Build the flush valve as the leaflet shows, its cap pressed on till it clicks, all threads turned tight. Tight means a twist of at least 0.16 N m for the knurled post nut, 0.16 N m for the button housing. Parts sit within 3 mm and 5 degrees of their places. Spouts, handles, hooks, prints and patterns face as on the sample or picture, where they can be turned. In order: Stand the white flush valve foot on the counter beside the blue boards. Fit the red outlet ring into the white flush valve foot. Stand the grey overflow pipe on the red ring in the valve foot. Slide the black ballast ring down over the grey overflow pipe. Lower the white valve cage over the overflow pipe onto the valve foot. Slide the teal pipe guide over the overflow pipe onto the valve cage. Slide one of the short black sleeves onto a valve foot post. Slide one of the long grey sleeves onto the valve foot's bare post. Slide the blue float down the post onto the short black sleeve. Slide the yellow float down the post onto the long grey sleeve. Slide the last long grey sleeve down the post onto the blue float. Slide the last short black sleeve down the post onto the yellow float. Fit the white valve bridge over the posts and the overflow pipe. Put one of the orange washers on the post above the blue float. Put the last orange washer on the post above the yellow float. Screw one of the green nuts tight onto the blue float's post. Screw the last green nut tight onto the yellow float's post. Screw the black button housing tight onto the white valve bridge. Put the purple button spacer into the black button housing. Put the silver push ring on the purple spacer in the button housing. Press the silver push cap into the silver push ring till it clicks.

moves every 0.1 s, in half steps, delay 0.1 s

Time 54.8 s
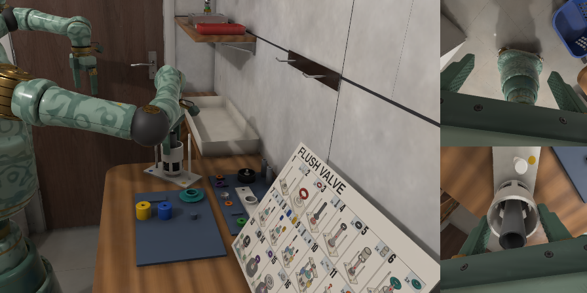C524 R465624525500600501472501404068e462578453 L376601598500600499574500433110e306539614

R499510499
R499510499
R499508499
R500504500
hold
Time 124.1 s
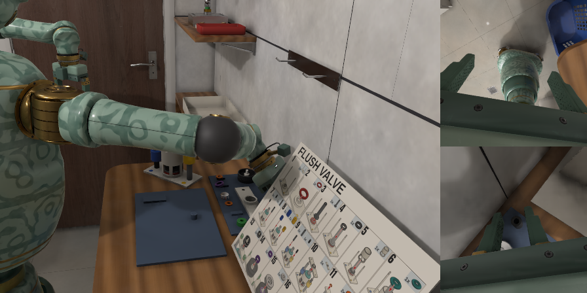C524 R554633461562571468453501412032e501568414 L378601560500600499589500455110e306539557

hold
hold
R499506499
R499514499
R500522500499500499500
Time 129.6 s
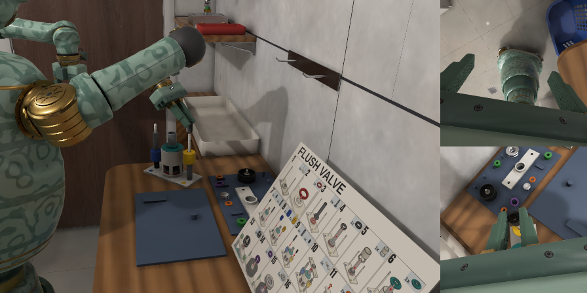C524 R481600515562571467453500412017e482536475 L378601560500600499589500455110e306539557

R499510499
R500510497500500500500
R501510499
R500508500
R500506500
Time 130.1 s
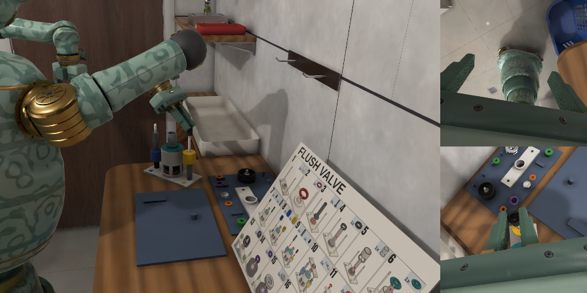C524 R481603515562571467453500412017e482538476 L378601560500600499589500455110e306539557

hold
R499498499
hold
hold
hold
R500506500
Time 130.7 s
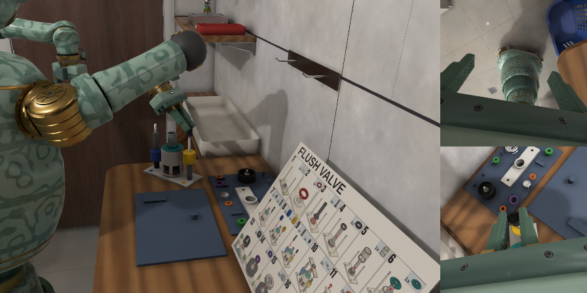C524 R481603515562571467453500412017e482538476 L378601560500600499589500455110e306539557

R500516500
R500532497
R500544497
R500546500
R500538500
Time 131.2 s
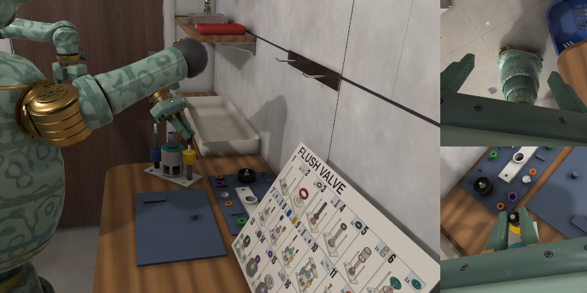C524 R481612515562571467453500412017e483545478 L378601560500600499589500455110e306539557

R499526499
R499514499
hold
hold
hold
R499500499500500500510
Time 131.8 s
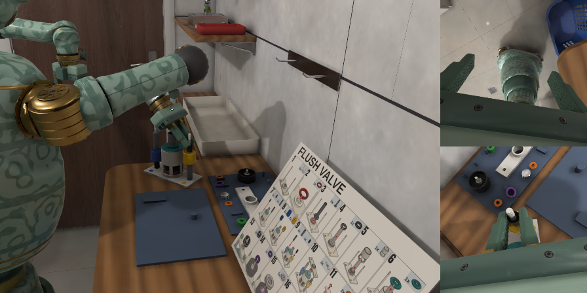C524 R481616515562571467453500412017e483547478 L378601560500600499589500455110e306539557

R499500499500500500508
hold
R500498500
R500492500
R500480500
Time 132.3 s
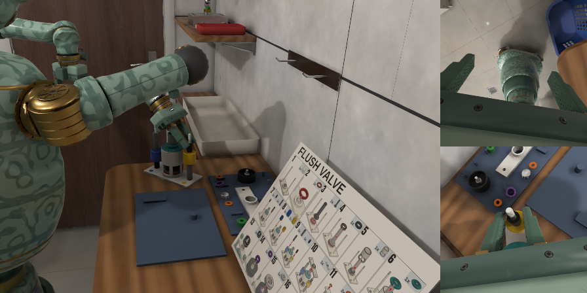C524 R481615515562571467453500412025e483547478 L378601560500600499589500455110e306539557

R500468497
R500456497e502474490
R502450496501502501500
R506452494503504503500
R514462486503508506500
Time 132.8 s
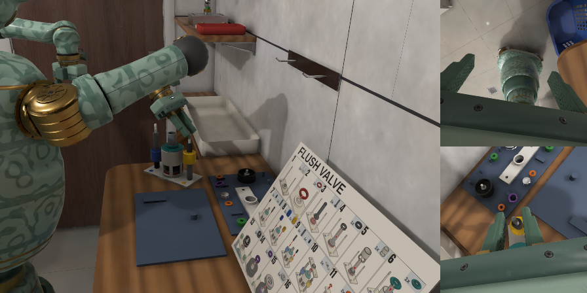C524 R481604515561572468452501412025e483540475 L378601560500600499589500455110e306539557

R527478477505514511500
R538496470510520516500
R543512464512524519500
R545524463514526517533
R545534463514526517500
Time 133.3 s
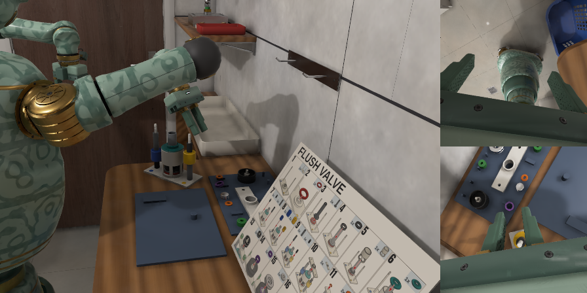C524 R490603508545582465438501421025e491540464 L378601560500600499589500455110e306539557

R545540463517524517500
R546542464517524517500
R546544464518524516500
R545546466519524515500
R545548466518524513500
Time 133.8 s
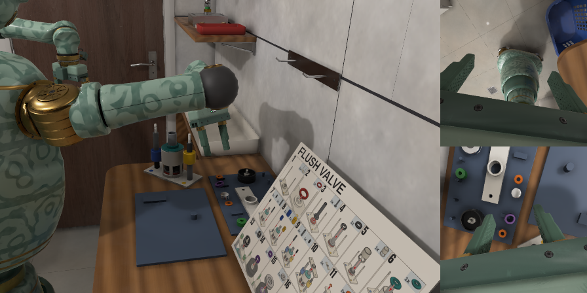C524 R503615498523593471421500438058e500551445 L378601560500600499589500455110e306539557

R546546467520526512500
R546546467520526512500
R548546466521524510500
R549544467522524509500
R547540469522524509500
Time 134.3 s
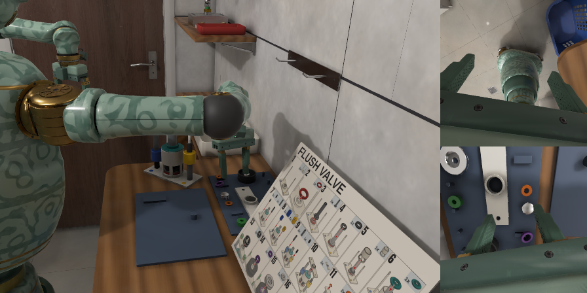C524 R516628489507599485409500459058e503561428 L378601560500600499589500455110e306539557

R542538471521522508500
R536534477517518506500
R526524484511512503500
R514514492507508502500
R506508494
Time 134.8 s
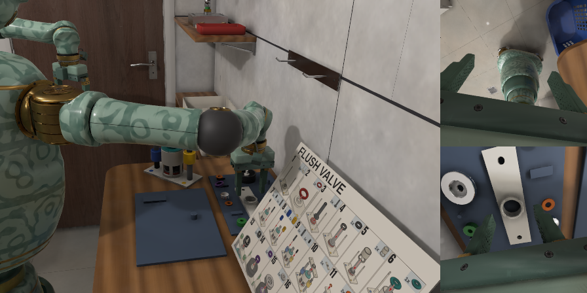C524 R526637483500600500403500475058e502565417 L378601560500600499589500455110e306539557

hold
R500500500501500499500
R499498501
hold
R499502499
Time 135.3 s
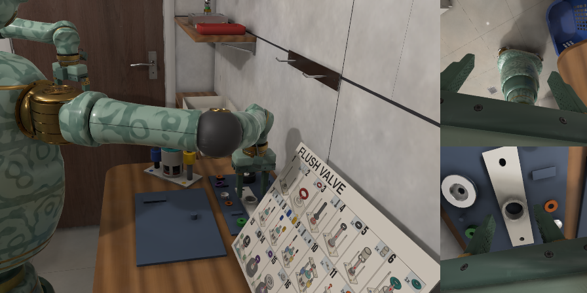C524 R526638483500600501403500476058e502566416 L378601560500600499589500455110e306539557

R499510499
R500520500
R500530500
R500530500
R499520499
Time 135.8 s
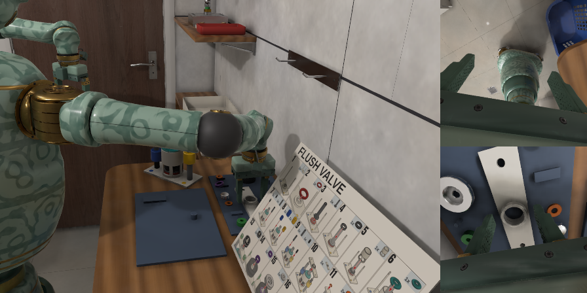C524 R526643483500600501403500476058e502567417 L378601560500600499589500455110e306539557

R499508499
R499502499
hold
hold
R500500500500500500479
hold
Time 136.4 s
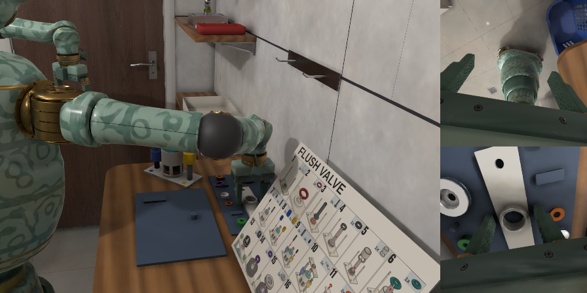C524 R526645483500600501403500476058e502567418 L378601560500600499589500455110e306539557

hold
R499498499
R499492499500500500492
R500478500
R497462503500498500500
R491446505500496500500
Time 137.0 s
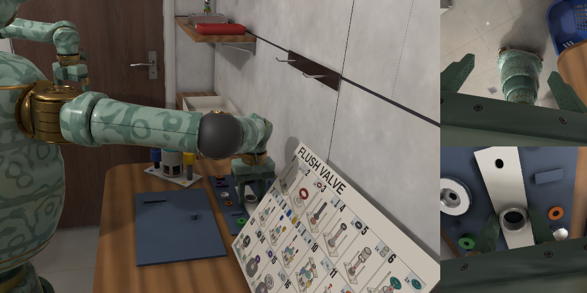C524 R526643483500600501403500476043e502567417 L378601560500600499589500455110e306539557

R477436514500492500500
R463428525500488500500
R448424536499482501500
R440422541499478501500
R437422544500478500500
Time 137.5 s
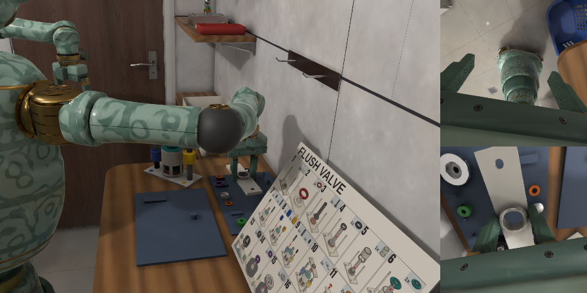C524 R517623489500600501407500464043e502562419 L378601560500600499589500455110e306539557

R435424542500478500500
R435428542499478501500
R435436545499478501500e500468547
R435450545500478500500e497468552
R437468544500478500500e496476551
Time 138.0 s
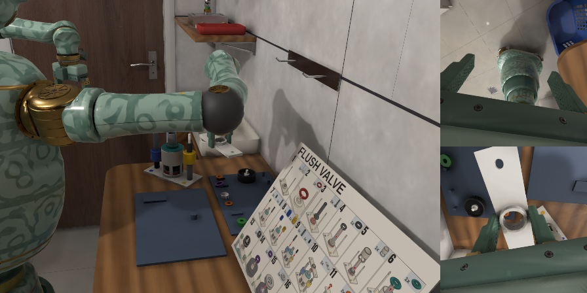C524 R499605501500600501416501446043e502555430 L378601560500600499589500455110e306539557

R437482544501478501500e494482552
R435494542501478501500
R435500542500478500500
R437502544500476500500
R437504544501476501500
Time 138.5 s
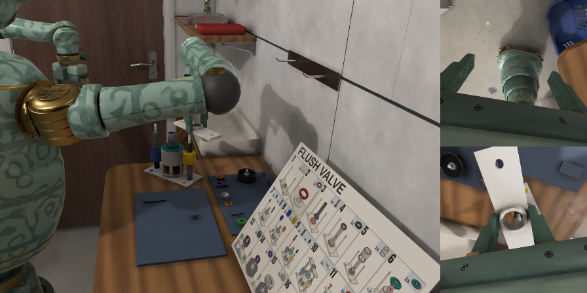C524 R484602512500600501428500431043e501552442 L378601560500600499589500455110e306539557

R435508542501478501500
R442508538500480500500
R454508530500484500500
R468506522501490501500
R481502512501494501500
